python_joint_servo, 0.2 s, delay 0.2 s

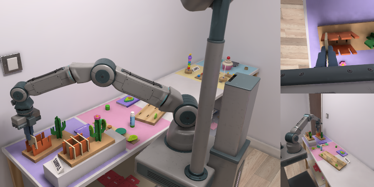R joints -34 59 3 52 -3 69 37, 617 399 106, 0 0 -100, 0 -100 0, 4. Torso joints 504. Base. Camera -350 940 831, 51 -74 -45, -82 -58 2
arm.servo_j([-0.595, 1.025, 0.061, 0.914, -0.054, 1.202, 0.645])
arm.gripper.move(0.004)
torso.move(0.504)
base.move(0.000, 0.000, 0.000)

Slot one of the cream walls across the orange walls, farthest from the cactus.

arm.servo_j([-0.595, 1.057, 0.059, 0.940, -0.055, 1.143, 0.646])
arm.gripper.move(0.000)
